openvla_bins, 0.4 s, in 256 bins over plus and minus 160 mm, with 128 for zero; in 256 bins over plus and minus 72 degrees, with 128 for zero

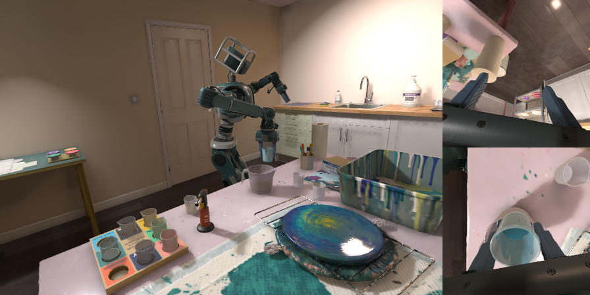R 237 36 1173, 6 96 27, 88 7 -47, 55. L 500 -354 1727, 52 85 3, 40 -27 88, 87. Base. Camera 539, -7 -96 -26

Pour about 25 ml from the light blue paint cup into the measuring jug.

178 121 143 127 127 128 112 128 128 128 128 128 128 201 128 128 128
